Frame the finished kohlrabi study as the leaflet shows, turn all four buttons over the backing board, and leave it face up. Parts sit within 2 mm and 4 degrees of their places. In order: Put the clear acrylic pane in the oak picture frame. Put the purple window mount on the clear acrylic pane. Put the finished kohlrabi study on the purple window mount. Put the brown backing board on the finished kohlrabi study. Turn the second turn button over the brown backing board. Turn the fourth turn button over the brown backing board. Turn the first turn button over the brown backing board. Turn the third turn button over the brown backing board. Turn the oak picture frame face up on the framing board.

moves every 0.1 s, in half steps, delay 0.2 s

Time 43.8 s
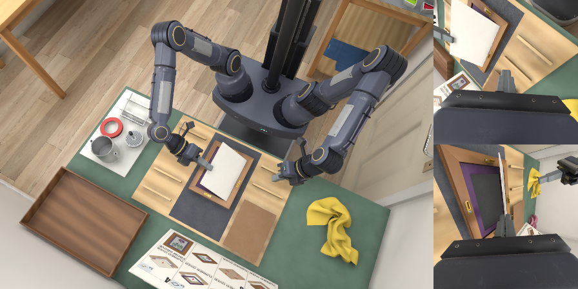C568 R493759328573557462551418473000e461691420 L548755316449586499586551501000e619677378

R501500503500500500522
hold
hold
hold
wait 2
R498506503502500504500
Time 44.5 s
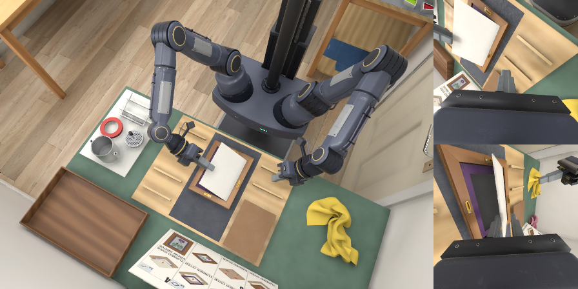C568 R493759328573557462551418473022e461691420 L548755316449586499586551501000e619677378

R492520505504502512500
R490532506508502518500
R490534508510502522500
R491534507512500523500
R492530505512500523500
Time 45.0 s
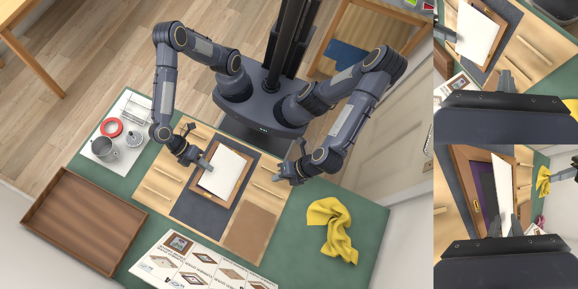C568 R491765329565568465560426468022e463690419 L548755316449586499586551501000e619677378

R495528504512500523500
R498520503511500521500
R498512503508500514500
R494506506
R491500507
